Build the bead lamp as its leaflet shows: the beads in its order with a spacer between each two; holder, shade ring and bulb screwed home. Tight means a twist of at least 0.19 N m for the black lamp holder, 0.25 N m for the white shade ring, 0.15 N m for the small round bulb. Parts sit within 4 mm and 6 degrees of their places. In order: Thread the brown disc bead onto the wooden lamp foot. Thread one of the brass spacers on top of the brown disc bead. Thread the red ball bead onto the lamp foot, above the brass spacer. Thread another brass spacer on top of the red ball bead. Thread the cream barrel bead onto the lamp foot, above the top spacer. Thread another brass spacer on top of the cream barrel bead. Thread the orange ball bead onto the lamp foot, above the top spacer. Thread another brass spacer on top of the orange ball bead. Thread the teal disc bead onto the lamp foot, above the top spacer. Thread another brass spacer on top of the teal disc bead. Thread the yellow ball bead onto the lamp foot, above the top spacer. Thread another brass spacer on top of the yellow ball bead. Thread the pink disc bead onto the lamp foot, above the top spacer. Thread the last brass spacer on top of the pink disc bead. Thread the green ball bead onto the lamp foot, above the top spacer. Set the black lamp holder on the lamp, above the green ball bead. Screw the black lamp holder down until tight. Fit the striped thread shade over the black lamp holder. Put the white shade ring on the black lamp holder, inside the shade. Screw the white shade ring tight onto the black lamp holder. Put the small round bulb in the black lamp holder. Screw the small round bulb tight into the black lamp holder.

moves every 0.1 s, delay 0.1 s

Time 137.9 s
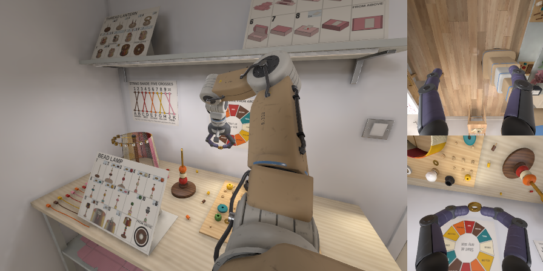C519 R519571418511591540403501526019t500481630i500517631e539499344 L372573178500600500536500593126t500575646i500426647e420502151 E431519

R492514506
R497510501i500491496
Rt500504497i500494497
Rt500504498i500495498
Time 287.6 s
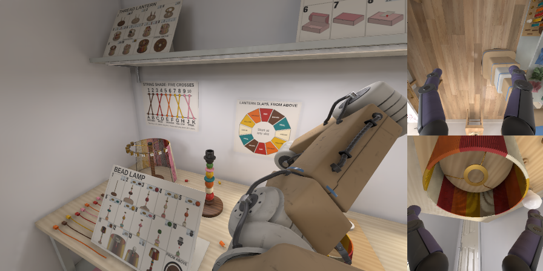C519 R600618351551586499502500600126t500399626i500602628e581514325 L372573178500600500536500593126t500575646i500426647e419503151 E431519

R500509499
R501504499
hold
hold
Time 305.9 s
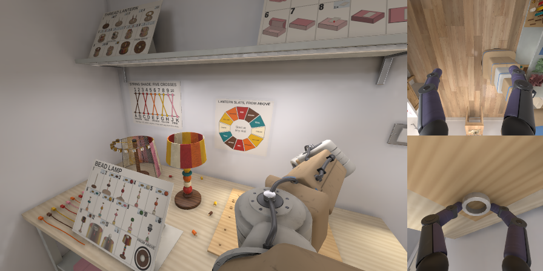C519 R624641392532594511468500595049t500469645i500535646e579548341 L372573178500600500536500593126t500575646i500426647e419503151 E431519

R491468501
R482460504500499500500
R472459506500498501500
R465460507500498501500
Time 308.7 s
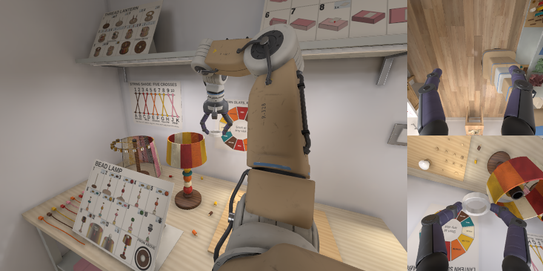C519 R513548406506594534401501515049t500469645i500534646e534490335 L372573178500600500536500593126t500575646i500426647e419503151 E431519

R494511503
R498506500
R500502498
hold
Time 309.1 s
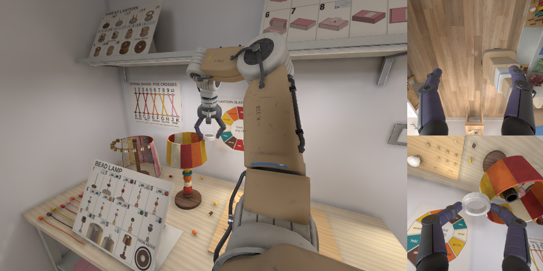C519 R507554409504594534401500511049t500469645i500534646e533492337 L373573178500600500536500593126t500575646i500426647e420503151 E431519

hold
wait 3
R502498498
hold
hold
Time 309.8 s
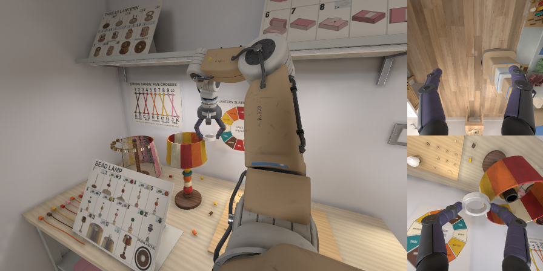C519 R507554409504594534401500511049t500469645i500534646e534492337 L372573178500600500536500593126t500575646i500426647e420503151 E431519

hold
B502500500
B509500500
B519499500
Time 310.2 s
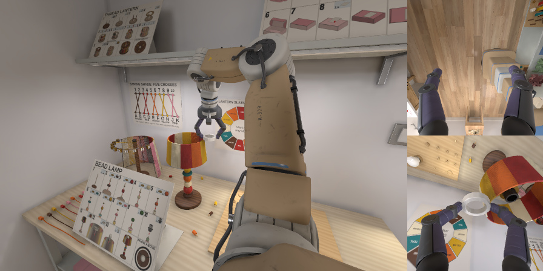C519 R507554409503594534401500511049t500469645i500534646e534492337 L372573178500600500536500593126t500575646i500426647e419503151 E431519

B528499500
B535499500
B538498500
B539498500
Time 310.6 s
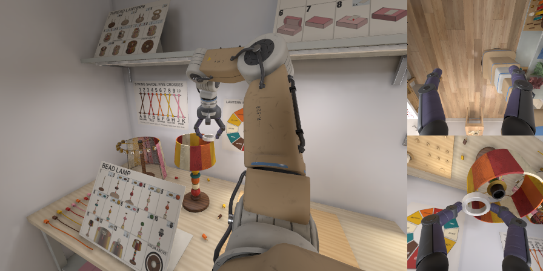C519 R506554409504594534401500511049t500469645i500534646e533492338 L372574178500600500536500593126t500575646i500426647e419503151 E431519

B536499500
B530499500
L503498497 B522499500
B511499500
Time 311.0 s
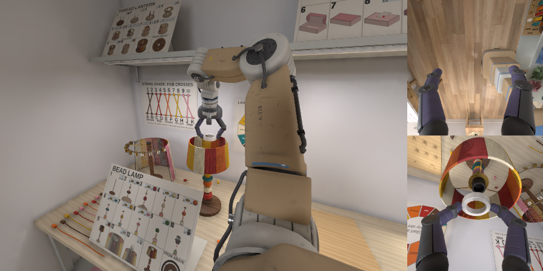C519 R507554409504594534401500511049t500469645i500534646e535492337 L373573178500600500536500593126t500575646i500426647e420502150 E431519

hold
hold
hold
hold
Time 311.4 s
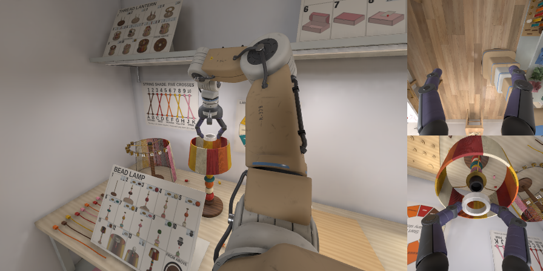C519 R507554409503594534401500511049t500469645i500534646e534492337 L373573178500600500536500593126t500575646i500426647e419502150 E431519

hold
hold
hold
hold
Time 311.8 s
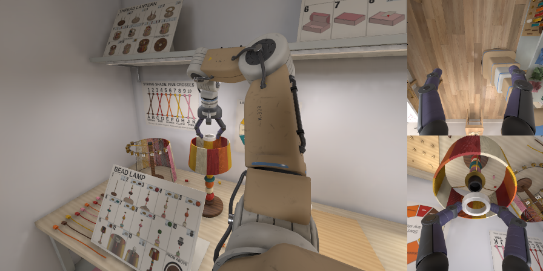C519 R507554409504594534401500511049t500469645i500534646e534492337 L373573178500600500536500593126t500575646i500426647e420503151 E431519

hold
R501499498
R501505498
R502512499
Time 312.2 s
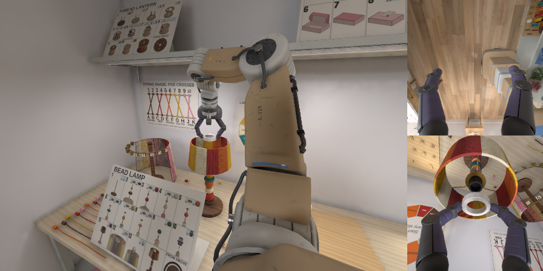C519 R507554409504594534401500511049t500469645i500534646e534492337 L372573178500600500536500593126t500575646i500426647e420503151 E431519

R502521499
R501525498
R501520498
R501511499
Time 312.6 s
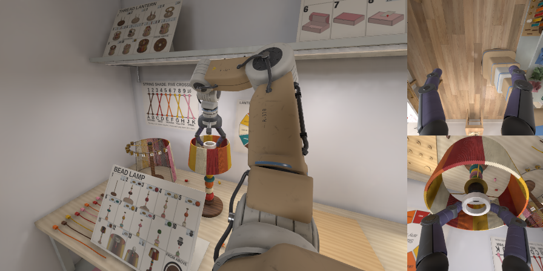C519 R507564409504594534401500511049t500469645i500534646e538495340 L372573178500600500536500593126t500575646i500426647e419503151 E431519

hold
hold
hold
R501499498
hold
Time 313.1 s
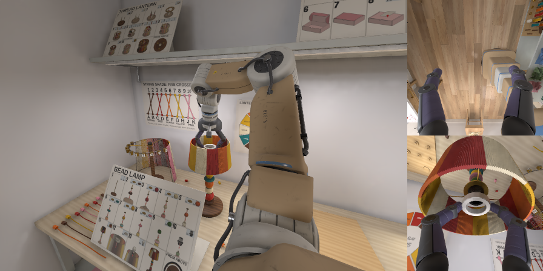C519 R507566409504594534401500511049t500469645i500534646e539497342 L372573178500600500536500593126t500575646i500426647e420503151 E431519

R501501498
R501502499
R501503499
R501503499
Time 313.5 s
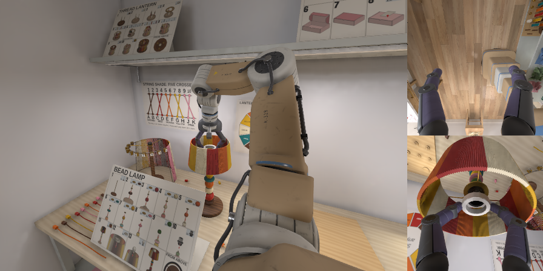C519 R507567409504594534401500511049t500469645i500534646e539497342 L372573178500600500536500593126t500575646i500426647e419503151 E431519

R501503498
R501503498
R501503498
R501503499
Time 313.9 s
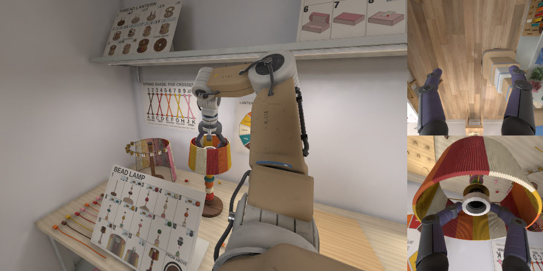C519 R508569409504594534401500511049t500469645i500534646e540498343 L372573178500600500536500593126t500575646i500426647e420503151 E431519

R500504499
R501504498
R501503498
R501503498
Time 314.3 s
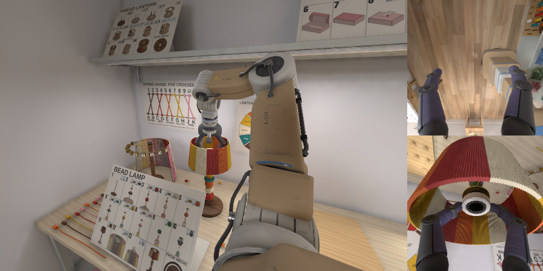C519 R507571409504594534401500511049t500469645i500534646e541499343 L372573178500600500536500593126t500575646i500426647e420503151 E431519

R501503499
R501503499
R501499499
R501498499
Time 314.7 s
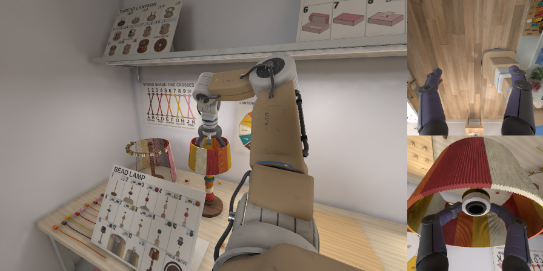C519 R507573409503594535401500511049t500469645i500534646e541500344 L372573178500600500536500593126t500575646i500426647e420503151 E431519

hold
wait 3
R501499499500501500500
R501499499500508500500
R500499499500517500500
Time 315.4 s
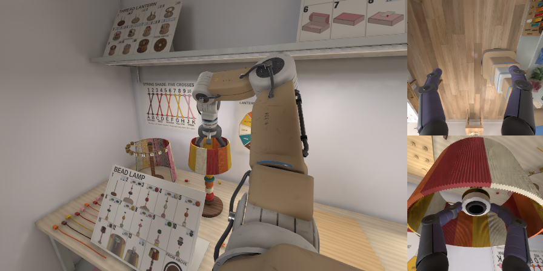C519 R507572409504594534401500511049t500469645i500534646e541500344 L372573178500600500536500593126t500575646i500426647e420503151 E431519

R500499499500526499500
R499499499500533500500
R499499499501536500500e459501504
R500499499501536500500
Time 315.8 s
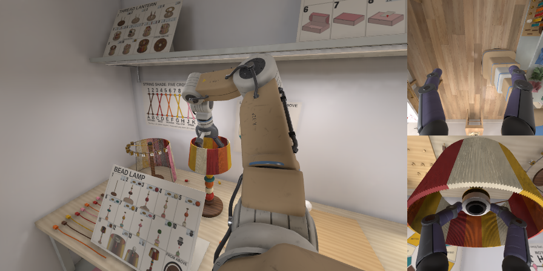C519 R507573409516594530411500546049t500469645i500534646e531500346 L372573178500600500536500593126t500575646i500426647e420503151 E431519

R500499499500535500500e453507502
R500499500500535500500
R501499500500536500500e449519503
R501499500500535500500
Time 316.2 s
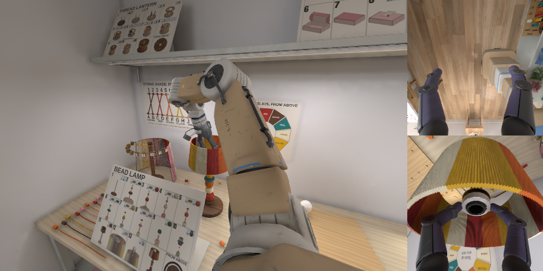C519 R507572409528594520441500581049t500469645i500534646e512502347 L373573178500600500536500593126t500575646i500426647e420502151 E431519

R502499500500533499500
R501499500501531500500e463555514
R500499501502530501500
R500499501501532500500e499527511
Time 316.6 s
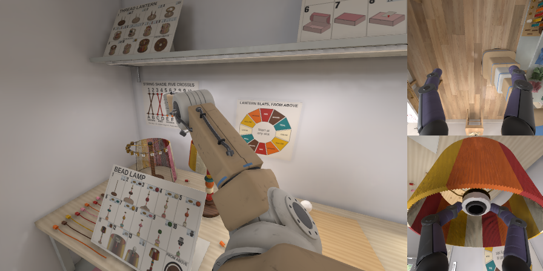C519 R507573409535594501495501600049t500469645i500534646e494519350 L373573178500600500536500593126t500575646i500426647e420502150 E431519

R502499499499525500500
R501498498500512500500
R501498498
hold
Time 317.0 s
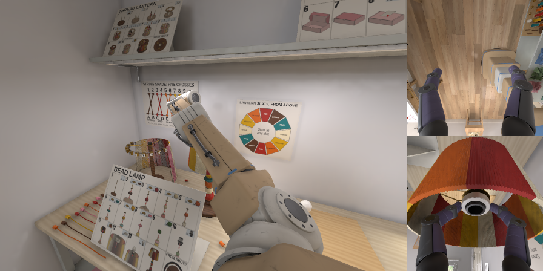C519 R506573409534594490527500596049t500468646i500534646e494526354 L373573178500600500536500593126t500575646i500426647e420502150 E431519

Ri500469491
Rt500510498i500484497
Rt500499500i500500501
R501498498500499500500t500497500i500502500
R501499498500498500500t500496500i500504500
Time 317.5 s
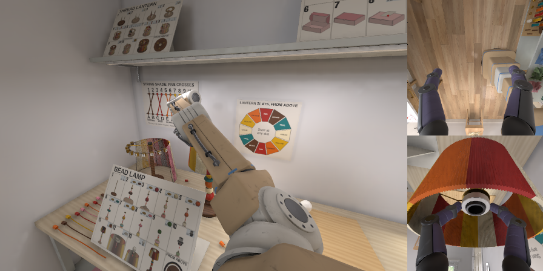C519 R507573409533594490528500596051t500467646i500535647e494526354 L373573178500600500536500593126t500575646i500426647e420502151 E431519

R502499498501494504500t500494500i500505499
R503498498503488511500i500505500e510476495
R504497497502479514500i500502500e524460492
R505496496500468515500e541455491
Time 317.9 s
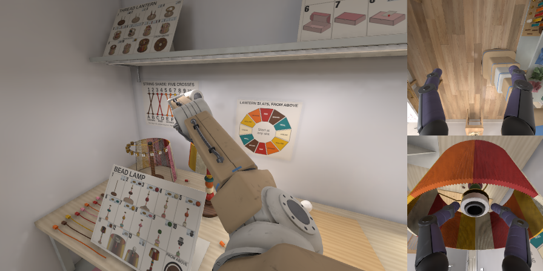C519 R507573409527596495519500598062t500461646i500540646e497521352 L373573178500600500536500593126t500575646i500426647e420502150 E431519

R503497497498458515500i500499500e548464493
R502498499496450516500
R501498500496448511500
R501498499498447505500
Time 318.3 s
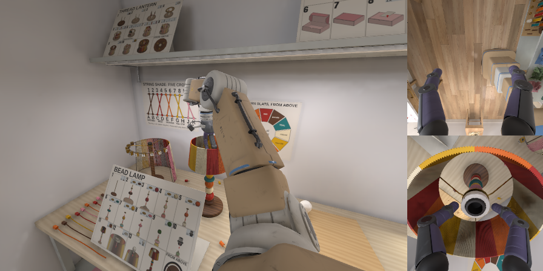C519 R507573409508600501470501595063t500460646i500540646e515506350 L373573178500600500536500593126t500575646i500426647e420502151 E431519

R500497498500447501500
R501497498500446500500
R501498498500446500500
R501498498500446500500
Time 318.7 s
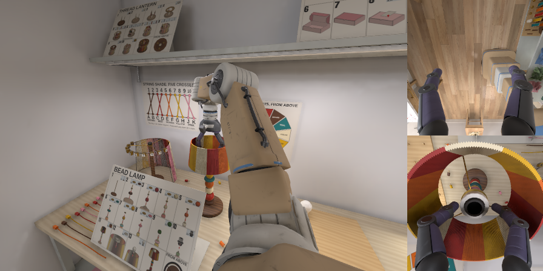C519 R507573409500600500406500535063t500460646i500540646e519502348 L373574178500600500536500593126t500575646i500426647e420503151 E431519

R501498499501446500500
R501498499501446500500
R501498498500446500500
R501498498500447500500
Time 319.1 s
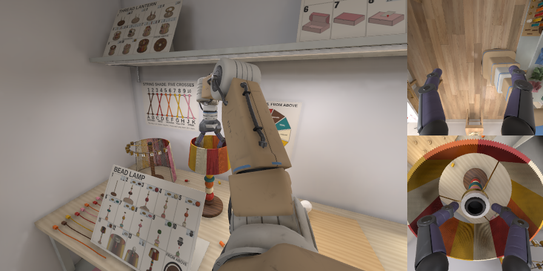C519 R507573409501600500410501456063t500460646i500540646e519499345 L373573178500600500536500593126t500575646i500426647e420503151 E431519

R501498498500448500500
R501498499500447500500
R501498499500446500500
R501498499500447501500
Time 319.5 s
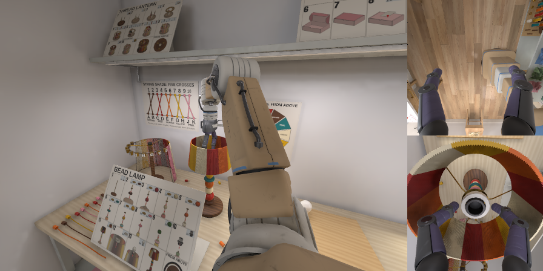C519 R507573409501600500459500409063t500460646i500540646e518498344 L373573178500600500536500593126t500575646i500426647e420503151 E431519

R501498498500447501500
R501499498500446500500
R501499498500446500500
R501498499500447500500
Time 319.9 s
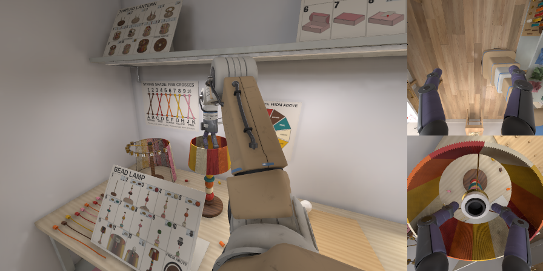C519 R507573409500600500547500412063t500460646i500540646e517498344 L373573178500600500536500593126t500575646i500426647e420503151 E431519

R501498499500447500500
R501498499500447501500
R501498498500447501500
R501498498500447500500
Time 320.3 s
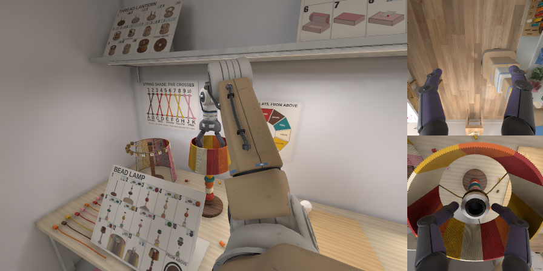C519 R507572409500600500596500473063t500460646i500540646e516499345 L373573178500600500536500593126t500575646i500426647e420503151 E431519

R500499498500446500500
R500499499500447500500e501513511
R501498499500460500500
R502499498499482500500
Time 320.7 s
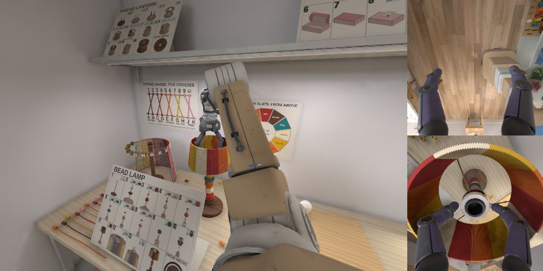C519 R507573409501600500591499541063t500460646i500540646e515502347 L373573178500600500536500593126t500575646i500426647e420503151 E431519

hold
hold
R500498498
hold
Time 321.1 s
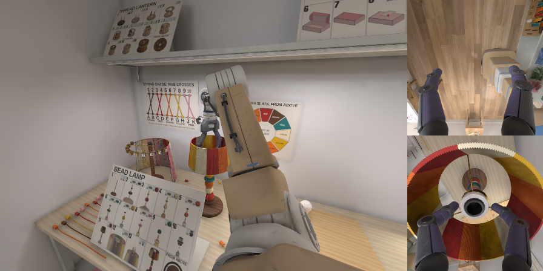C519 R507572409501600500577500563063t500460646i500540646e516504349 L373573178500600500536500593126t500575646i500426647e420502151 E431519

hold
R499498498
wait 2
Rt500501500i500499500
Rt500511500i500489500
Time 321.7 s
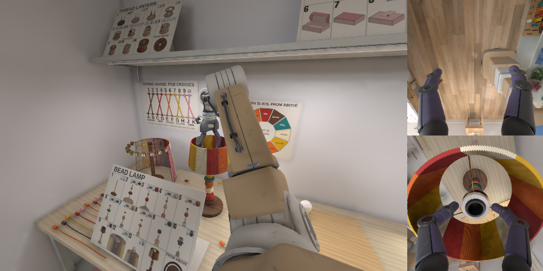C519 R507572409501600500578500563063t500460646i500540646e516504348 L373573178500600500536500593126t500575646i500426647e420502151 E431519

Rt500506499i500491499
Rt500504500i500495500
Rt500505499i500493499
Rt500514498i500480496
Rt500522494i500469490
R501498498500507500500t500523493i500467489
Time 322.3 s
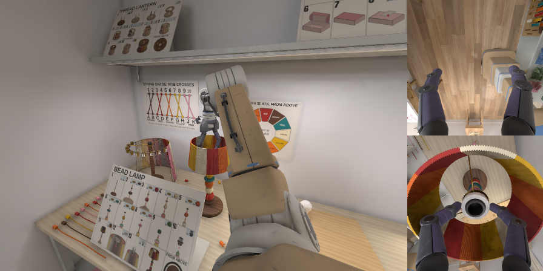C519 R507572409501600500578500563051t500466646i500534647e516504348 L373573178500600500536500593126t500575646i500426647e420502151 E431519

R501498499501519500500t500524493i500466489
R501498498501534500500t500523493
R501498498500546500500
R501498498500552501500
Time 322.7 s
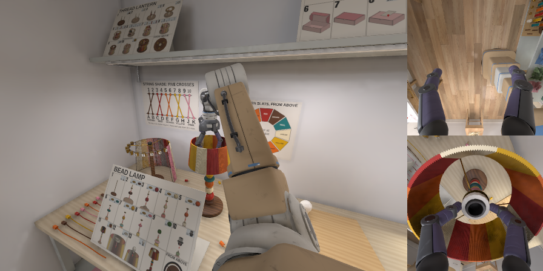C519 R507572409500600500588500547049t500468646i500533646e515502347 L373573178500600500536500593126t500575646i500426647e420502151 E431519

R501498498501555500500
R500498498501554500500
R500498498500553500500
R500498498500555500500
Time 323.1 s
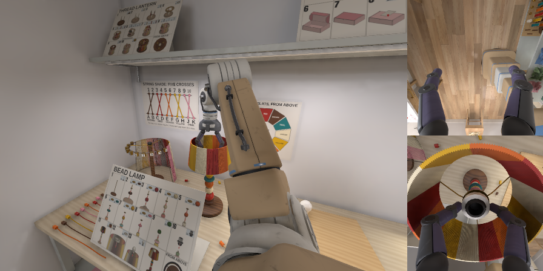C519 R507573409500600500593500463049t500468646i500534646e516499345 L372573178500600500536500593126t500575646i500426647e420502150 E431519

R499498498500555500500
R499498497501555500500
R499498498501554500500
R499498498500555500500
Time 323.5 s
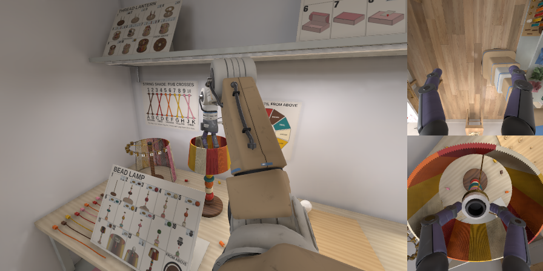C519 R507573409500600500546500411049t500468646i500534646e517498344 L372573178500600500536500593126t500575646i500426647e419503151 E431519

R499499498500554500500
R499499499501553500500
R499498499501555500500
R499499499500554500500
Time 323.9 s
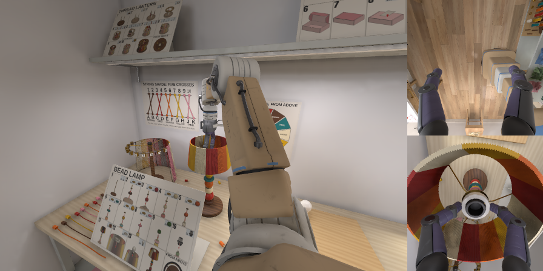C519 R507573409500600500458500409049t500468646i500534646e518498344 L372573178500600500536500593126t500575646i500426647e419503151 E431519

R500499499500555500500
R500499499500555500500
R500499499500555500500
R500499499500553500500
